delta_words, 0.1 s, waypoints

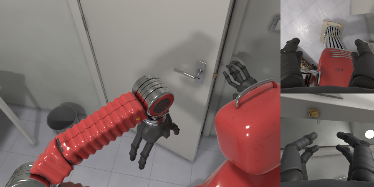R 365 900 839, -54 -22 81, 2 -97 -25, 45, tips 18 -31 147, 18 31 146, -18 31 146, -18 -30 146. L -2 678 345, 0 100 0, 71 0 70, 126, tips 18 74 147, 18 -74 147, -18 -74 147, -18 74 147. Camera 1931, -5 78 62, 100 7 0

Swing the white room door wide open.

R left 18 up 49 away 51 tipaway 2 ccw 11 tipright 2 close 1i500500500m500500500r500499500 L right 0
